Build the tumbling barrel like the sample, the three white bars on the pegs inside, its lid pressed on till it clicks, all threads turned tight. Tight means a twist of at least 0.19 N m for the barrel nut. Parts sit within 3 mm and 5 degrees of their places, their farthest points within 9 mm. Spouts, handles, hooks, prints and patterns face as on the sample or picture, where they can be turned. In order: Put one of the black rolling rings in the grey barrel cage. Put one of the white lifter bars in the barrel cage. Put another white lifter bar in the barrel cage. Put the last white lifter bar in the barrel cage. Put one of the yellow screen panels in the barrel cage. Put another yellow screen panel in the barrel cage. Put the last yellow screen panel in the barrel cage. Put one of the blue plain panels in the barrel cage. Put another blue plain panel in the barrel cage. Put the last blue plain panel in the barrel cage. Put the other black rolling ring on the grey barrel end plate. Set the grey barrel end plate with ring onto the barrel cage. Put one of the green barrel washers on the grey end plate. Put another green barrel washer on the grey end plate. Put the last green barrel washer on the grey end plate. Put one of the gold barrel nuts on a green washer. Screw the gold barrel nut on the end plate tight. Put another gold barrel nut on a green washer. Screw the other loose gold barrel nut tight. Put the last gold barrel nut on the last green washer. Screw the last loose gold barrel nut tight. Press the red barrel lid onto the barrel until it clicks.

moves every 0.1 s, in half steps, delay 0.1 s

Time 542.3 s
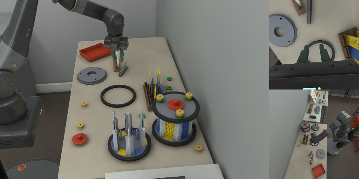C536 R477683578503599512598500478030e411567536

R492514602492494501500
R490514599492494501500
R490516598492496501500
R492516592494496501500
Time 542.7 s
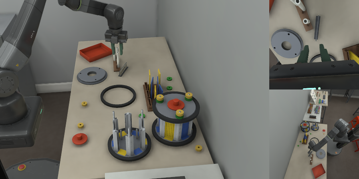C536 R475687600501600504598500482030e413578551

R494514570496496500500
R496512546496496500500
R496506522
hold
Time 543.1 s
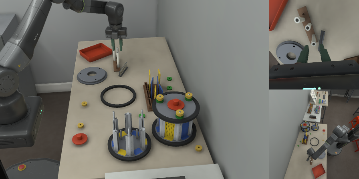C536 R474690617500600499599500485030e413588562

hold
hold
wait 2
R498498496
hold
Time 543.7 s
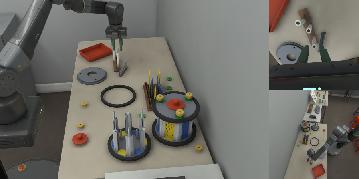C536 R474691617500600499599500486030e413589562

hold
hold
R498510496
R498524496
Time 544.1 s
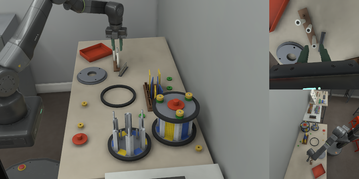C536 R474691617500600499599500486030e413589562

R498536496
R498538496502500500470
R498524496
R498506498
